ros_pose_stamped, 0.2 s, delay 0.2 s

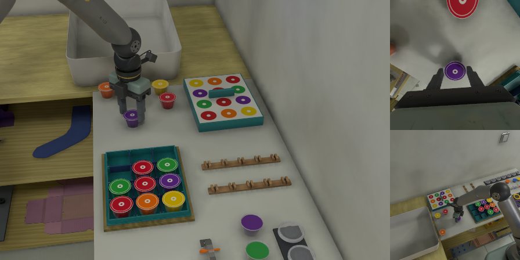R 491 247 40, 0 0 -100, 71 -71 0, 57. Camera 471 -909 843, 14 79 -60, 99 -17 1
pose: {position: {x: 0.4913, y: 0.2465, z: 0.0397}, orientation: {x: -0.924, y: -0.383, z: 0.000, w: 0.001}}
gripper: {position: 0.0567}

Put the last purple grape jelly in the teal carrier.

gripper: {position: 0.0496}
